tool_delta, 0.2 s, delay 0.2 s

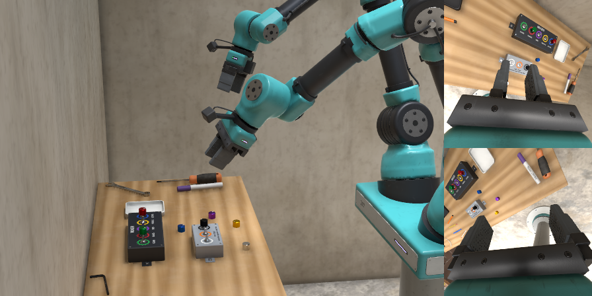R 18 520 2115, -34 93 -15, 30 26 92, 94. L -18 563 1613, -59 80 8, -27 -28 92, 28. Camera 839, 0 32 95, 100 1 0

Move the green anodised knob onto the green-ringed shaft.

R500500500 L511528570483501532500
